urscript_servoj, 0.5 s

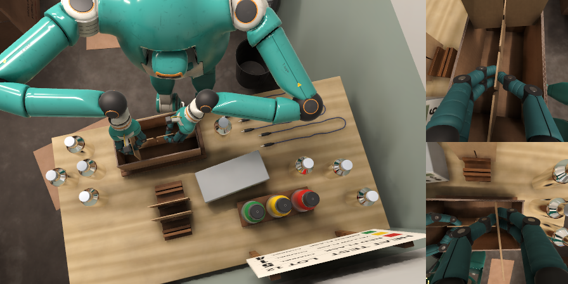R joints 103 65 -79 133 -100 81 -13, 399 -129 196, 30 1 -95, 26 -96 8, 0, tips 0 -7 145, 12 6 146, -12 7 146. L joints 72 51 -71 137 -134 59 -61, 340 -25 113, 25 -59 -77, -96 -27 -10, 0, tips 0 7 144, 12 -7 146, -12 -6 146. Torso joints 462. Base. Camera 613 122 1238, -21 1 -98, 2 100 0
servoj([1.8024, 1.1297, -1.3809, 2.3271, -1.7439, 1.4178, -0.2246]) # right
rq_move(255) # right
set_thumb([0.000, -0.007, 0.145]) # right
set_index([0.012, 0.006, 0.146]) # right
set_middle([-0.012, 0.007, 0.146]) # right
servoj([1.2483, 0.8850, -1.2358, 2.3866, -2.3357, 1.0382, -1.0648]) # left
rq_move(255) # left
set_thumb([0.000, 0.007, 0.144]) # left
set_index([0.012, -0.007, 0.146]) # left
set_middle([-0.012, -0.006, 0.146]) # left
set_torso([0.462])
set_base([0.000, 0.000, 0.0000])

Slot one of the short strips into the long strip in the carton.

servoj([1.7284, 1.0740, -1.4721, 2.3128, -1.8871, 1.3997, -0.0586]) # right
set_thumb([0.000, 0.012, 0.134]) # right
set_index([0.012, -0.012, 0.137]) # right
set_middle([-0.012, -0.012, 0.137]) # right
servoj([1.2474, 0.8843, -1.2363, 2.3864, -2.3369, 1.0384, -1.0642]) # left
set_thumb([0.000, -0.013, 0.133]) # left
set_index([0.012, 0.010, 0.138]) # left
set_middle([-0.012, 0.012, 0.136]) # left
